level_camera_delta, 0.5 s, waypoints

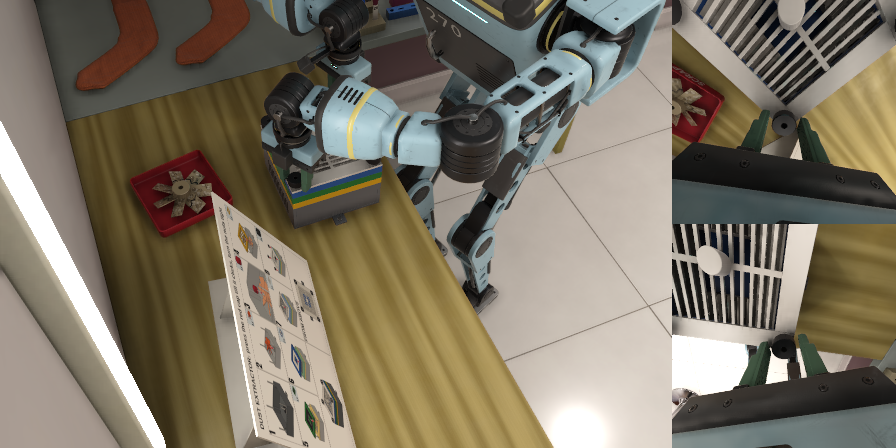R 17 1099 1116, 0 100 0, -69 0 72, 40. L -74 1100 905, 0 100 0, 83 1 -56, 40. Base. Camera 1240, 0 81 59, 100 0 0

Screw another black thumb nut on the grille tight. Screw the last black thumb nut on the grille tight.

R500500500500369501500 L500501499501368499500 B500500500
